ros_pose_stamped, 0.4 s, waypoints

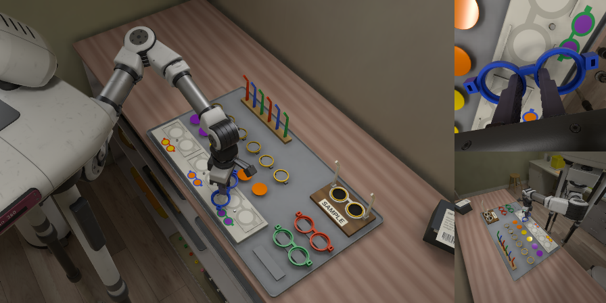R 494 -266 72, -1 0 -100, -96 -28 1, 21. Base. Camera -111 -735 1134, 52 39 -76, 59 -81 -1
pose: {position: {x: 0.4941, y: -0.2663, z: 0.0719}, orientation: {x: 0.801, y: -0.598, z: -0.003, w: 0.004}}
gripper: {position: 0.0208}
base: {forward: 0.0000, left: 0.0000, turn_left: 0.000}

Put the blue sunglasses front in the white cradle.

pose: {position: {x: 0.5246, y: -0.2065, z: 0.0719}, orientation: {x: 0.944, y: -0.329, z: 0.000, w: 0.001}}
gripper: {position: 0.0186}
base: {forward: -0.0003, left: -0.0003, turn_left: 0.000}
